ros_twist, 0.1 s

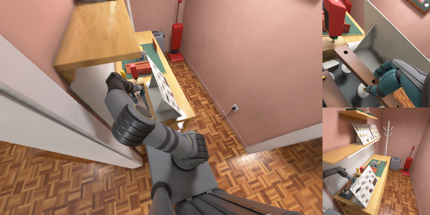R 473 176 164, 9 12 -99, 24 -96 -10, 27, tips 13 20 105, 17 59 105, 4 60 105. Base. Head -15 58. Camera 6 142 715, 51 -14 -85, -26 -97 0

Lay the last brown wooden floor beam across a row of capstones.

twist: {linear: {x: -0.014, y: -0.011, z: -0.056}, angular: {x: 0.05, y: 0.23, z: -0.43}}
gripper: {position: 0.012}
thumb: {thumb_x: 0.000, thumb_y: 0.000, thumb_z: 0.000}
index: {index_x: 0.000, index_y: 0.000, index_z: 0.000}
middle: {middle_x: 0.000, middle_y: 0.000, middle_z: 0.000}
cmd_vel: {linear: {x: 0.000, y: 0.000}, angular: {z: 0.00}}
head: {pan: 0.00, tilt: 0.00}
